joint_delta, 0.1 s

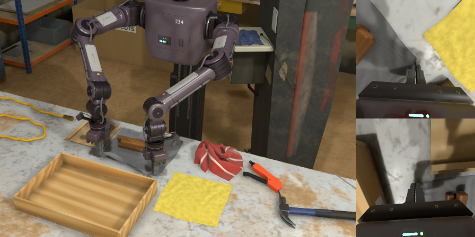R joints 91 17 -125 69 -57 13 56, 562 -138 27, 0 0 -100, -100 0 0, 2. L joints 84 13 -116 59 -64 8 93, 576 117 14, 0 1 -100, 72 69 1, 3. Torso joints 760. Base. Camera 1834 669 1114, -80 -29 -53, -37 93 3

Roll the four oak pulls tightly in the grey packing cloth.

R518515505534491495501502 L533524491563497503498502 T501
